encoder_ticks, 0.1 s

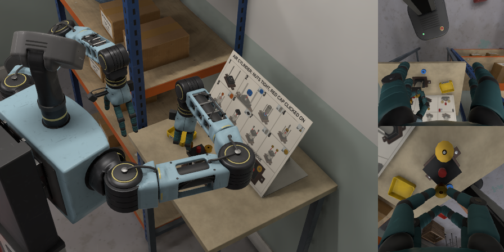R joints 87 34 -87 107 92 -89 -143, 424 -71 130, -5 7 -100, -82 -57 0, 18, tips 19 -17 130, 19 18 131, -19 6 127, -19 -6 127. L joints 91 32 -69 131 105 -105 -5, 290 67 231, 0 0 -100, 27 96 0, 112, tips 19 66 131, 19 -66 131, -19 -66 131, -19 66 131. Torso joints 662. Base. Camera -340 -859 1255, 51 51 -69, 71 -70 1
3039,2435,1061,3260,3092,1032,426,18,19,-17,130,19,18,131,-19,6,127,-19,-6,127,3084,2413,1260,3538,3241,849,1996,112,19,66,131,19,-66,131,-19,-66,131,-19,66,131,662,0,0,2048

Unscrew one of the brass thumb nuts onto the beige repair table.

3040,2434,1068,3259,3085,1036,587,20,19,-20,130,19,20,131,-19,8,127,-19,-8,127,3084,2413,1261,3539,3241,849,1996,112,19,66,131,19,-66,131,-19,-66,131,-19,66,131,662,0,0,2048
